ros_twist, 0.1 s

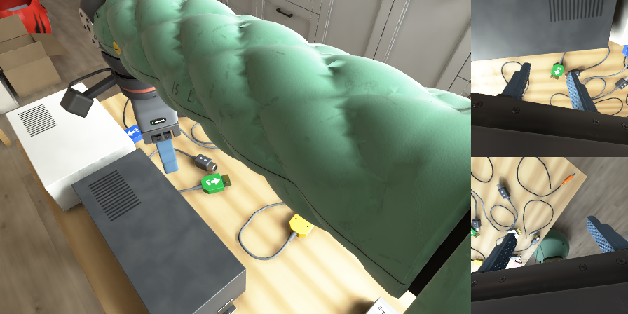R 848 -171 275, 0 0 -100, 0 -100 0, 110. L 836 279 197, -1 0 -100, 44 -90 -1, 58. Camera 693 594 556, 7 -65 -76, -100 -9 -2

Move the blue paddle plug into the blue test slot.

right_twist: {linear: {x: 0.000, y: 0.002, z: 0.000}, angular: {x: 0.00, y: 0.00, z: 0.00}}
right_gripper: {position: 0.110}
left_twist: {linear: {x: 0.145, y: -0.236, z: -0.067}, angular: {x: 0.05, y: -0.08, z: 0.45}}
left_gripper: {position: 0.058}
